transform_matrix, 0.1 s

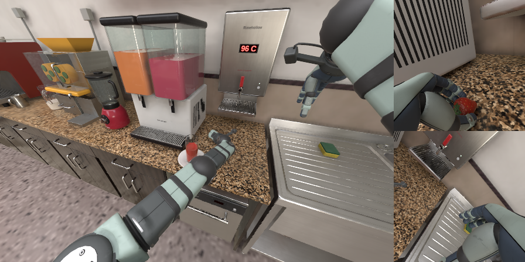R 557 -31 396, 0 0 -100, 100 0 0, 81, tips 13 -10 103, 18 89 104, 3 90 105, -11 90 102. L 783 283 20, 67 2 -74, -20 -96 -21, 27, tips 13 -20 104, 18 -58 105, 3 -60 105, -10 -56 102. Camera 131 46 544, 70 42 -58, 51 -86 0
right matrix: 0.001 1.000 -0.002 0.557 1.000 -0.001 -0.002 -0.031 -0.002 -0.002 -1.000 0.396; gripper: 0.081; thumb: 0.013 -0.010 0.103; index: 0.018 0.089 0.104; middle: 0.003 0.090 0.105; ring: -0.011 0.090 0.102
left matrix: 0.716 -0.197 0.669 0.783 -0.286 -0.958 0.025 0.283 0.636 -0.209 -0.742 0.020; gripper: 0.027; thumb: 0.013 -0.020 0.104; index: 0.018 -0.058 0.105; middle: 0.003 -0.060 0.105; ring: -0.010 -0.056 0.102

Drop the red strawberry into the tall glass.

right matrix: 0.001 1.000 -0.001 0.557 1.000 -0.001 -0.001 -0.031 -0.001 -0.001 -1.000 0.396
left matrix: 0.716 -0.196 0.670 0.782 -0.285 -0.958 0.024 0.283 0.637 -0.208 -0.742 0.032; gripper: 0.012; thumb: 0.014 -0.025 0.103; index: 0.018 -0.055 0.104; middle: 0.003 -0.059 0.105
